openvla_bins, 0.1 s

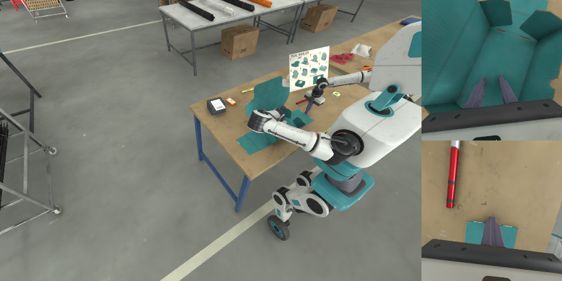R 743 -217 1361, 4 61 79, 51 67 -54, 0. L 437 -77 1244, 22 27 94, 87 38 -31, 38. Base. Camera 1721, -1 -63 -78

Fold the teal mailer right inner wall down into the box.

127 125 124 128 128 128 0 128 128 128 128 128 128 76 128 128 128
